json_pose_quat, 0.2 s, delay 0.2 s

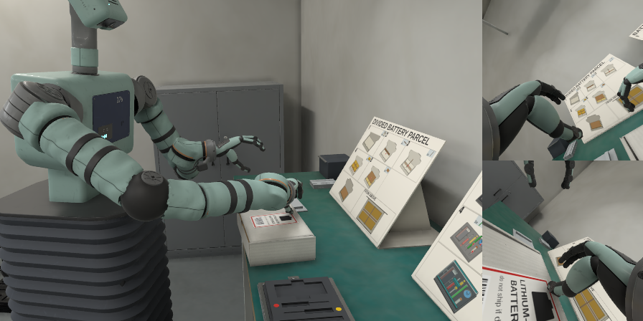R 563 72 85, 16 54 -83, 24 79 56, 39, tips 13 15 104, 18 67 105, 3 67 105. L 446 150 189, 75 26 -61, -54 -29 -79, 60, tips 13 -3 104, 18 -75 106, 4 -75 105. Base. Camera 636 -925 463, -20 95 -25, 98 20 -4
{"right": {"position": [0.563, 0.072, 0.085], "rotation": [0.041, 0.139, 0.946, 0.289], "gripper": 0.039, "thumb": [0.013, 0.015, 0.104], "index": [0.018, 0.067, 0.105], "middle": [0.003, 0.067, 0.105]}, "left": {"position": [0.446, 0.150, 0.189], "rotation": [0.348, -0.756, 0.484, -0.270], "gripper": 0.060, "thumb": [0.013, -0.003, 0.104], "index": [0.018, -0.075, 0.106], "middle": [0.004, -0.075, 0.105]}, "base": [0.000, 0.000, 0.000]}

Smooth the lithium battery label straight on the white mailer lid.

{"right": {"position": [0.554, 0.061, 0.127], "rotation": [0.042, 0.138, 0.946, 0.290], "gripper": 0.071, "thumb": [0.009, -0.006, 0.103], "index": [0.018, 0.075, 0.105], "middle": [0.003, 0.075, 0.105]}, "left": {"position": [0.448, 0.150, 0.189], "thumb": [0.013, -0.002, 0.105], "middle": [0.004, -0.076, 0.105]}}
